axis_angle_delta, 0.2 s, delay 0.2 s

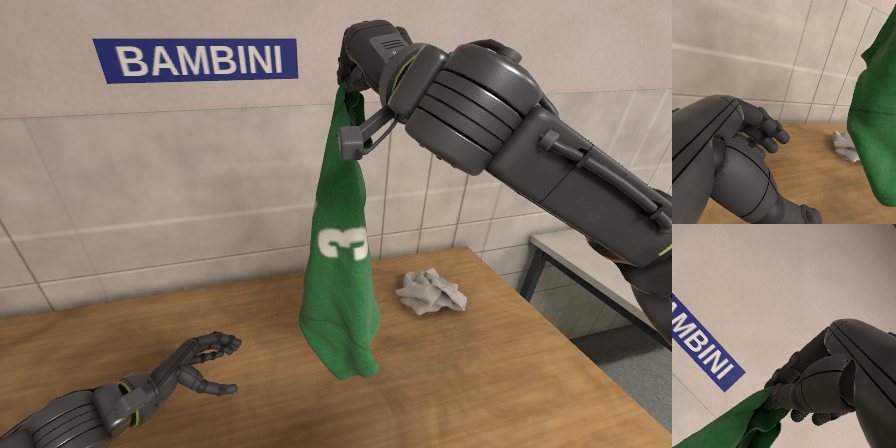R 569 -42 1461, 86 18 -47, 42 27 87, 0, tips 14 37 105, 19 45 106, 3 38 106, -11 38 102, -23 40 92. L 483 143 1060, 19 -84 -50, -98 -11 -18, 59, tips 12 -4 105, 18 -75 105, 3 -76 105, -11 -76 102, -23 -77 91. Base. Head -3 30. Camera 144 -4 1510, 86 -5 -50, -5 -100 0

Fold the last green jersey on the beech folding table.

right position: 0.0 0.0 0.0; thumb: 0.4 3.5 -1.9; index: -0.3 -2.3 -1.1; middle: 0.1 -1.0 -0.6; ring: 0.0 0.1 0.0; little: 0.0 0.0 0.0
left position: 0.1 -2.0 0.5; rotation: -0.98 0.16 0.13 15.4; gripper: 6.3; thumb: 0.0 0.2 0.0; index: 0.0 -0.2 0.0; middle: 0.0 -0.2 0.0; ring: 0.0 -0.2 0.0; little: 0.0 -0.2 -0.1
base: 0.0 0.0 0.0
